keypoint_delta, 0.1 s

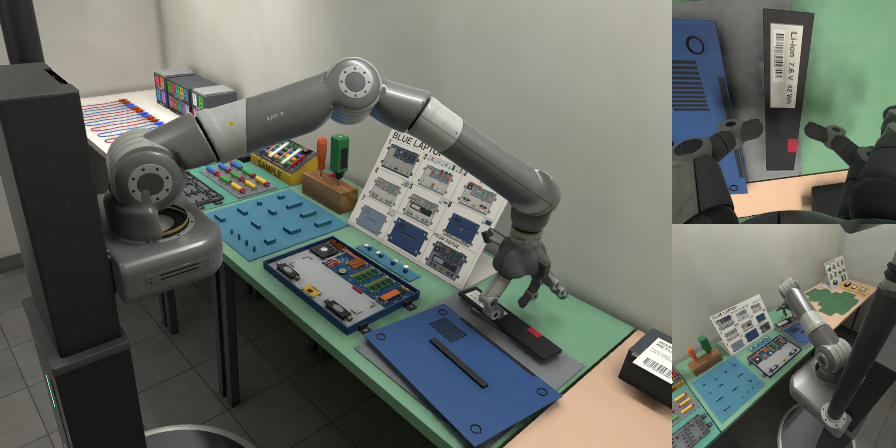R 409 687 933, 5 100 3, 86 -6 51, 52, tips 0 -39 161, 30 124 157, 0 37 164, -30 124 158. Base. Camera 737, 2 47 88, 100 -5 0

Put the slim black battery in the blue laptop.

R499504501501500499501500500t500500501i500501500m500500500r500501499
